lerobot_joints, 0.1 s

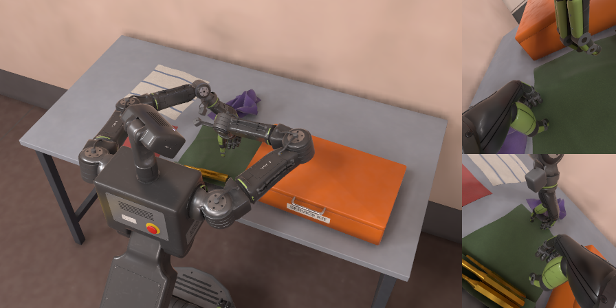R joints 104 31 -105 116 70 -70 81, 438 -48 87, -17 0 -99, 97 18 -17, 36, tips 15 21 124, 21 72 126, 4 72 126, -13 73 121, -27 75 109. L joints 79 17 -84 57 102 -59 -36, 592 20 17, -7 2 -100, -34 94 5, 36, tips 15 -21 125, 21 -72 125, 4 -72 125, -12 -72 121, -28 -75 109. Torso joints 337. Base. Camera -780 -661 1562, 61 29 -74, 41 -91 -2
{"right_j1.pos": 103.9, "right_j2.pos": 30.6, "right_j3.pos": -105.2, "right_j4.pos": 116.3, "right_j5.pos": 69.7, "right_j6.pos": -69.6, "right_j7.pos": 81.5, "right_grip.pos": 37, "right_thumb_x.pos": 14.8, "right_thumb_y.pos": 21.4, "right_thumb_z.pos": 124.3, "right_index_x.pos": 21.0, "right_index_y.pos": 72.3, "right_index_z.pos": 125.6, "right_middle_x.pos": 4.3, "right_middle_y.pos": 72.3, "right_middle_z.pos": 125.6, "right_ring_x.pos": -12.5, "right_ring_y.pos": 73.0, "right_ring_z.pos": 121.2, "right_little_x.pos": -27.2, "right_little_y.pos": 74.6, "right_little_z.pos": 109.4, "left_j1.pos": 79.1, "left_j2.pos": 16.5, "left_j3.pos": -84.3, "left_j4.pos": 56.5, "left_j5.pos": 102.0, "left_j6.pos": -58.9, "left_j7.pos": -36.1, "left_grip.pos": 37, "left_thumb_x.pos": 15.2, "left_thumb_y.pos": -21.4, "left_thumb_z.pos": 124.6, "left_index_x.pos": 21.2, "left_index_y.pos": -72.1, "left_index_z.pos": 125.3, "left_middle_x.pos": 3.8, "left_middle_y.pos": -71.8, "left_middle_z.pos": 125.0, "left_ring_x.pos": -12.2, "left_ring_y.pos": -72.2, "left_ring_z.pos": 121.3, "left_little_x.pos": -28.1, "left_little_y.pos": -74.8, "left_little_z.pos": 109.0, "t1.pos": 337.4, "forward.pos": 0.0, "left.pos": 0.0, "turn_left.pos": 0.0}

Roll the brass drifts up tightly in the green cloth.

{"right_j1.pos": 103.6, "right_j2.pos": 31.6, "right_j3.pos": -105.4, "right_j4.pos": 115.6, "right_j5.pos": 68.1, "right_j6.pos": -68.9, "right_j7.pos": 80.7, "right_grip.pos": 38, "right_thumb_x.pos": 14.9, "right_thumb_y.pos": 20.9, "right_thumb_z.pos": 124.3, "right_index_x.pos": 21.0, "right_index_y.pos": 72.3, "right_index_z.pos": 125.6, "right_middle_x.pos": 4.3, "right_middle_y.pos": 72.3, "right_middle_z.pos": 125.6, "right_ring_x.pos": -12.5, "right_ring_y.pos": 73.1, "right_ring_z.pos": 121.2, "right_little_x.pos": -27.1, "right_little_y.pos": 74.8, "right_little_z.pos": 109.4, "left_j1.pos": 79.1, "left_j2.pos": 16.5, "left_j3.pos": -84.3, "left_j4.pos": 56.4, "left_j5.pos": 102.0, "left_j6.pos": -58.9, "left_j7.pos": -36.1, "left_grip.pos": 38, "left_thumb_x.pos": 15.1, "left_thumb_y.pos": -21.0, "left_thumb_z.pos": 124.2, "left_index_x.pos": 21.1, "left_index_y.pos": -71.4, "left_index_z.pos": 125.4, "left_middle_x.pos": 3.5, "left_middle_y.pos": -72.2, "left_middle_z.pos": 125.9, "left_ring_x.pos": -12.2, "left_ring_y.pos": -72.3, "left_ring_z.pos": 121.2, "left_little_x.pos": -28.0, "left_little_y.pos": -74.9, "left_little_z.pos": 109.0, "t1.pos": 337.3, "forward.pos": 0.0, "left.pos": 0.0, "turn_left.pos": 0.0}
